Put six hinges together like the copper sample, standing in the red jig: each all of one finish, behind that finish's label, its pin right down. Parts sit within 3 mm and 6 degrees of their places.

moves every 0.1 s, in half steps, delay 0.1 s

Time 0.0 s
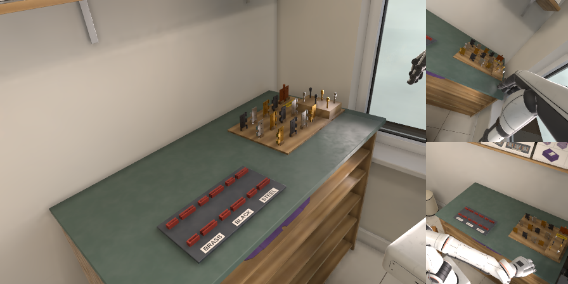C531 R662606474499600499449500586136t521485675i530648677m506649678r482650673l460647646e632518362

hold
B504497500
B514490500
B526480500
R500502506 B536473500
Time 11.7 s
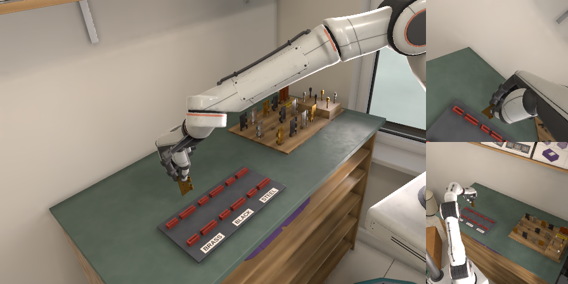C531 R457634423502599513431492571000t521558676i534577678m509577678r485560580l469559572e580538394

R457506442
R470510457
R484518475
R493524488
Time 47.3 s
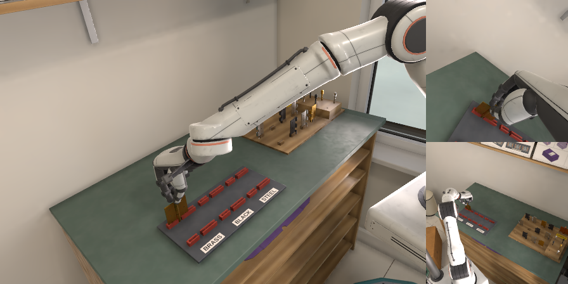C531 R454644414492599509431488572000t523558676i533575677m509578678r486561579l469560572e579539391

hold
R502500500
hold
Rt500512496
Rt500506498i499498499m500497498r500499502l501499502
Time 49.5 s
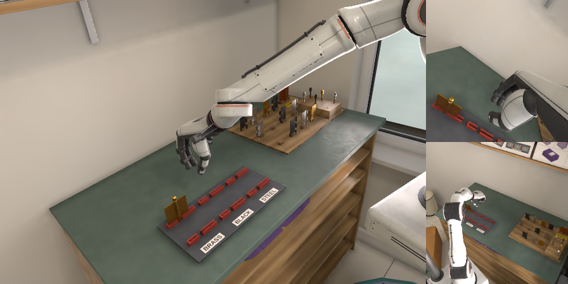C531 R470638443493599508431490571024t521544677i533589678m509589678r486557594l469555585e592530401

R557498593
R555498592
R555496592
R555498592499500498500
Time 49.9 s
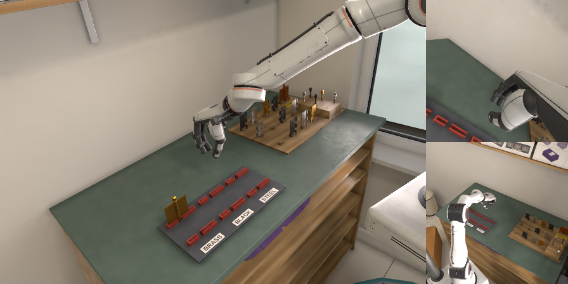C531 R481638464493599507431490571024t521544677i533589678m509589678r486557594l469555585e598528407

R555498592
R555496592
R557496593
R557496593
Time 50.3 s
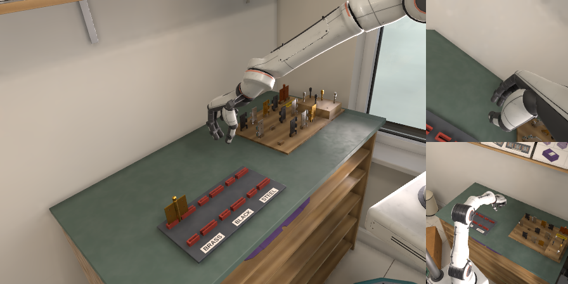C531 R492638484494600506430492571024t521544677i533589678m509589678r486557594l469555585e602528414

R557498593
R557498593500502498500
R557496593
R557496593
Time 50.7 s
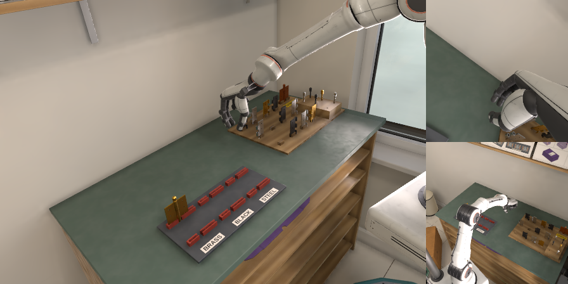C531 R504638505494600505431492572024t521544677i533589678m509589678r486557594l469555585e604529421

R557498593
R557496593
R557498593500500498500
R557498593
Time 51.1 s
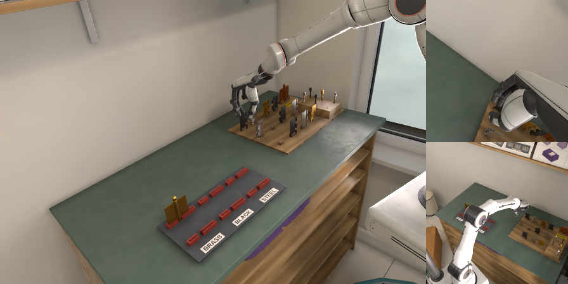C531 R515638526495600505431493572024t521544677i533589678m509589678r486557594l469555585e605532430

R555498592
R556496590
R556498590
R556498588
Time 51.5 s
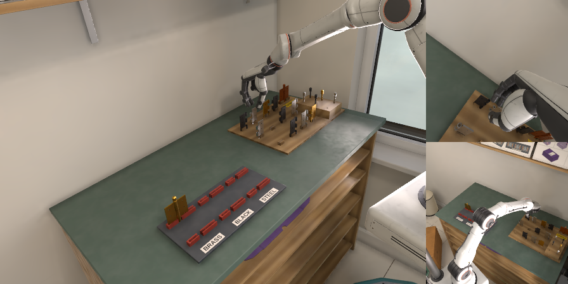C531 R527638547496600504430494572024t521544677i533589678m509589678r486557594l469555585e607538441

R551498583
R545498573
R535502558
R527508542
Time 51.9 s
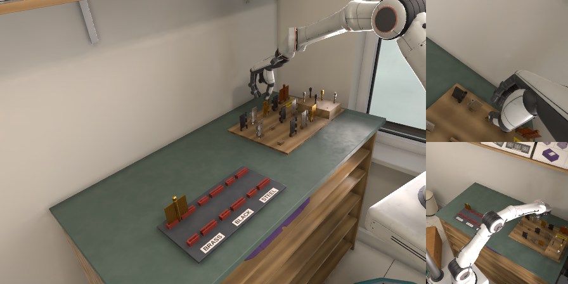C531 R536638563495600504430494572024t521544677i533589678m509589678r486557594l469555585e609546452

R515516522
R508522510
R503518503
R502512500
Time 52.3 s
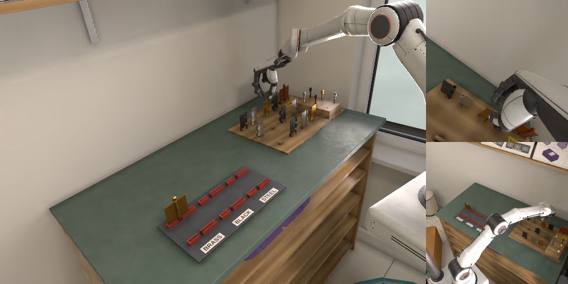C531 R541641572495600505431493572024t521544677i533589678m509589678r486557594l469555585e609551457

hold
hold
hold
hold
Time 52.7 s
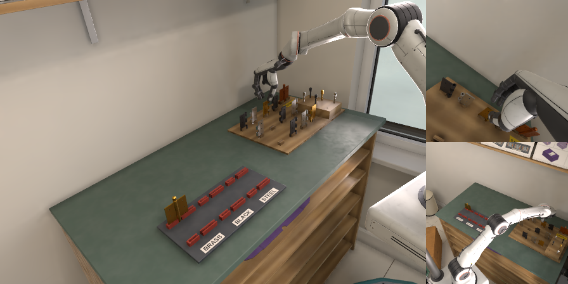C531 R541643572495600505431493572024t521544677i533589678m509589678r486557594l469555585e609552457

hold
R501498496
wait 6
R500508498500500498500t500505500i500495500m500495500
R500520498
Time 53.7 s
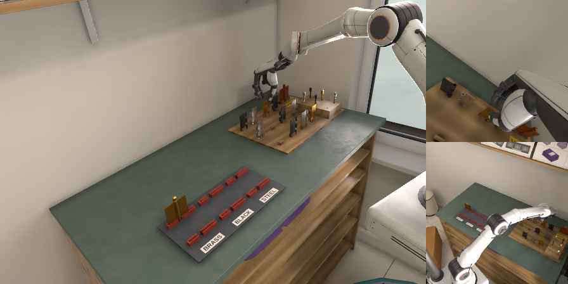C531 R541643572495600505431493572024t521544677i533589678m509589678r486557594l469555585e609551457

R500528498i500494500m500495500
R502526499t500504500i500494500m500495500
R502518499t500504500i500494500m500495500
R502510499t500504500i500494500m500495500
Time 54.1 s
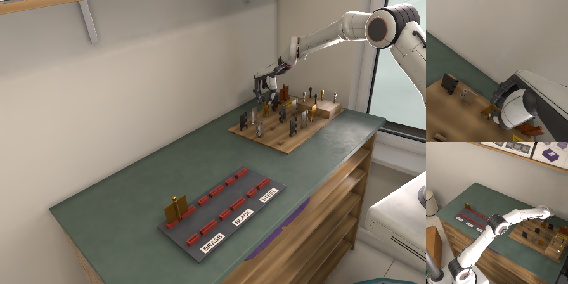C531 R541649572496600505431494572012t521549677i533582678m509583678r486557594l469555585e609553458

Rt500504500i500494500m500494500
Rt500504500i500495500m500495500
Rt500504500m500495500
R500498498t500504499i500497499m500498499
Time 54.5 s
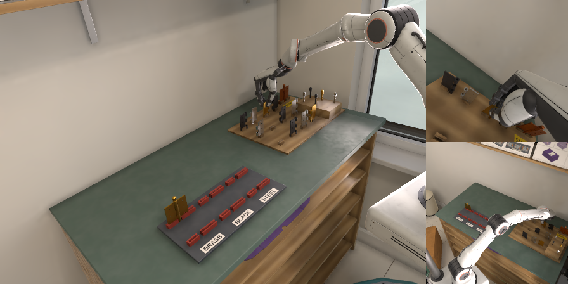C531 R541650572496600505431494572001t522553677i534576679m509576678r486557594l469555585e608553458

Rt501511496i499494497m500496497r500501497l501501497
Rt502518493i498491496m499493495r500500496l501501496
Rt502520493i497490496m499491495r500500496
Rr500500496l501501496
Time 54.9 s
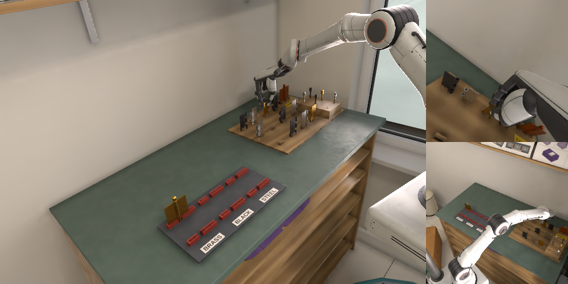C531 R541651572496600505431494572000t522555676i534574678m509575678r486557591l470556582e608554458

R500494498i497489496r500500496
R502482499r500501496l501501497
R500464498r500501496l500501497
R500440492
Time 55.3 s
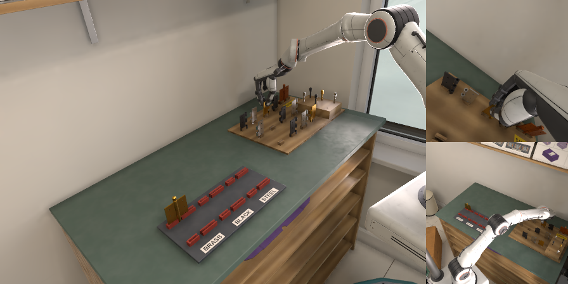C531 R541649572496600505431494572000t521556676i534574678m509575677r486557586l470557578e609553458

R496424484r500501496l500501497
R489422470
R481434454500500498500r499501497l500501497
R471454435
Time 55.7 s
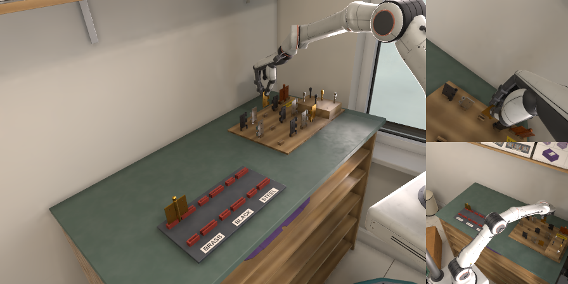C531 R540635569496600506431493572000t521555676i534574678m509575677r486558582l470558575e610547453

R464470421r499502498l500501498
R461488408500500498500
R459494403
R456498398500498498500
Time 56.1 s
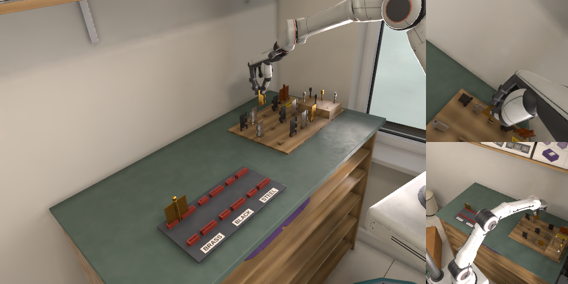C531 R533628552497600507431493572000t521555676i534574678m509575677r485560580l469559572e610537441

R455498400
R456498398500500498500
R456496398
R456498398499498498500
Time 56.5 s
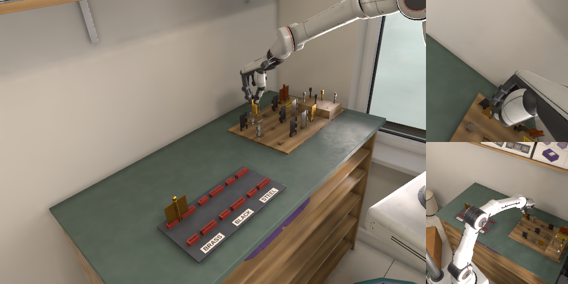C531 R523628530498600509431492572000t521555676i534574678m509575677r485560580l469559572e610529427

R455498400499498498500
R456498398
R458498398500500498500
R456498398
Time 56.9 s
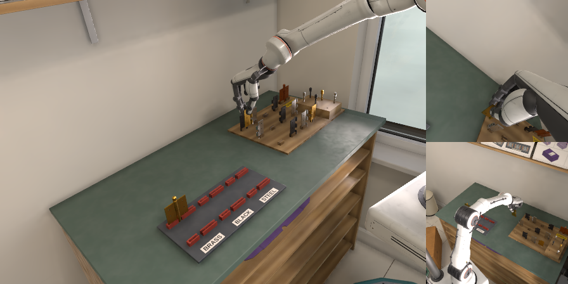C531 R513628508499600509430492571000t521555676i534574678m509575677r485560580l469559572e611525417

R456498398
R456498398499500498500
R458498398
R458498398
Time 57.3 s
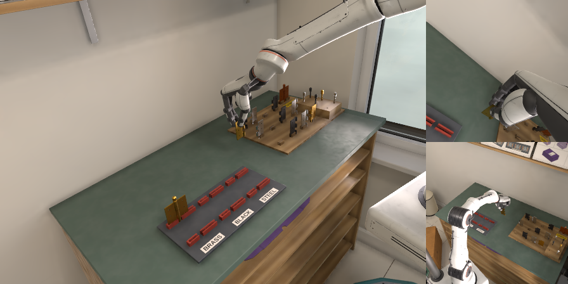C531 R503628485500599511431492572000t521555676i534574678m509575677r485560580l469559572e611523409

R458498398500500500500
R457498400500500498500
R458498398
R458498398
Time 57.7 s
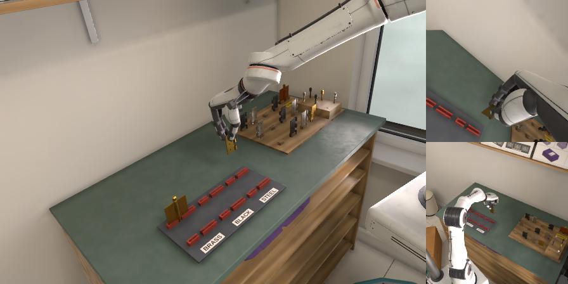C531 R494628463501599512431492572000t521555676i534574678m509575677r485560580l469559572e609523403

R458498398500498498500
R457498400
R457498400
R458498398
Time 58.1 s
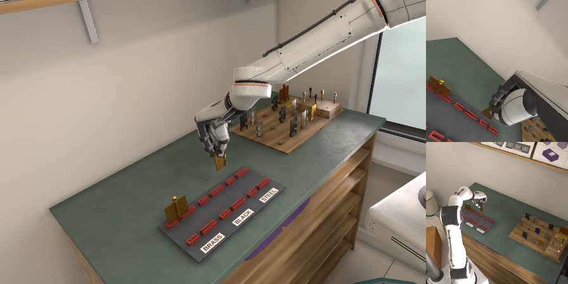C531 R484628440502599513430492571000t521555676i534574678m509575677r485560580l469559572e604524398

R458500398500500498500
R459498401
R459498403
R461500410
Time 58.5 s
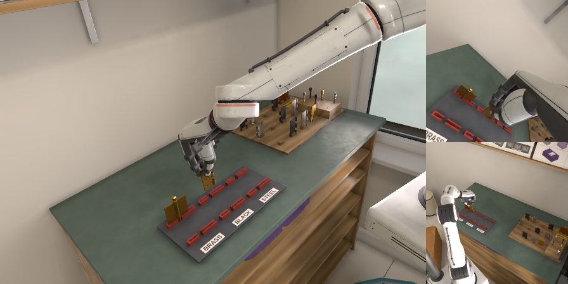C531 R475628418503599514431492572000t521555676i534574678m509575677r485560580l469559572e596528392

R464506415
R471518429
R477530445t503519493m499492497r500501499
R485544461
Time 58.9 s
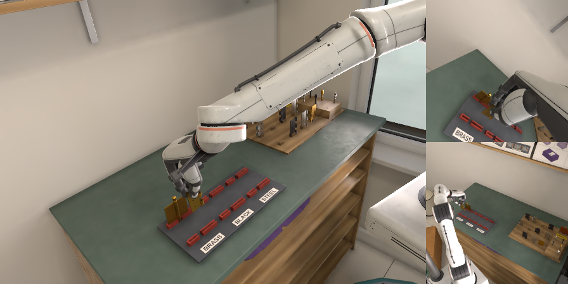C531 R467630399503599514431492572000t521555676i534574678m509575677r485560580l469559572e588533386

R490552473
R496550484
R499538496
R502522500
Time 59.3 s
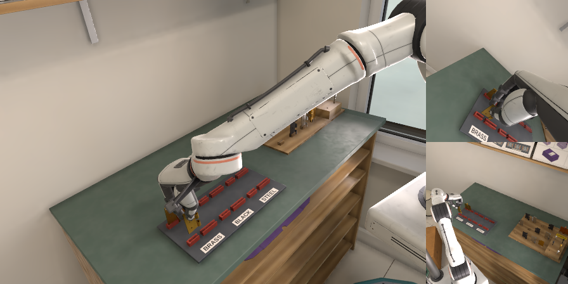C531 R464641393504599514431492572000t521555676i534574678m508575678r486561579l469559572e582537382

R502512500
hold
hold
hold
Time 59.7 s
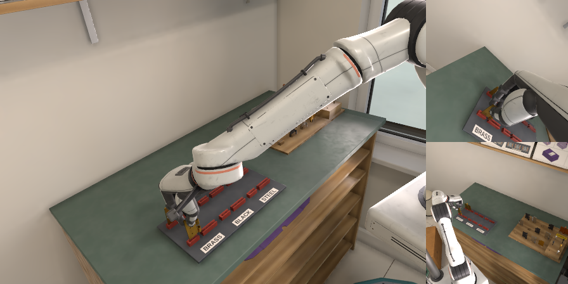C531 R464644392503599514430492571000t521555676i534574678m508575678r486561579l469559572e581538382

hold
hold
R503498503
hold
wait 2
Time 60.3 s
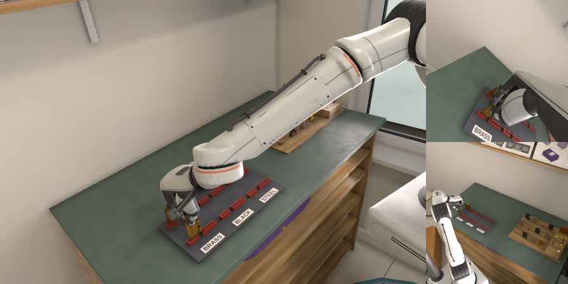C531 R464644393503599514430492571000t521555676i534574678m508575678r486561579l469559572e581538382

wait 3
R501500502500500498500
R500504502499502498500
R498508501499502498500
R500508502
R502506500
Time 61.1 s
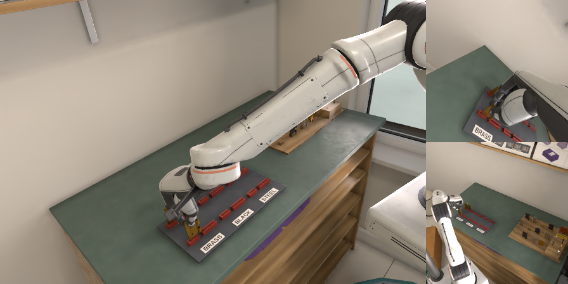C531 R463646393505599513431494572000t521555676i534574678m508575678r486561579l469559572e579539382

R502502500
R502502500497500503500
R505504503494500507500
R509504506494500507500
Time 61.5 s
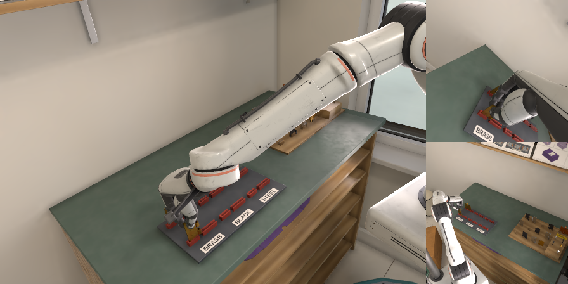C531 R463647393504599512431494572000t521555676i534574678m508575678r486561579l469559572e579539382

R509506506494500507500
R509506506492500508500
R507506506
R505508503
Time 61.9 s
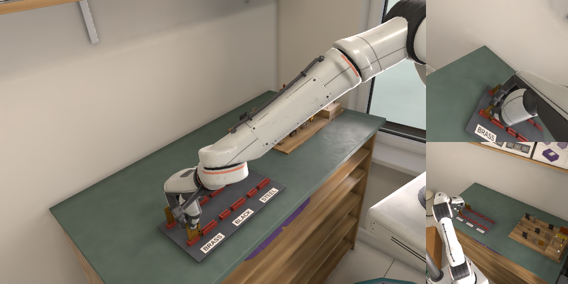C531 R464649394499600507431494573000t521555676i534574678m508575678r486561579l469559572e582537384

hold
R502502499
R502498500
hold
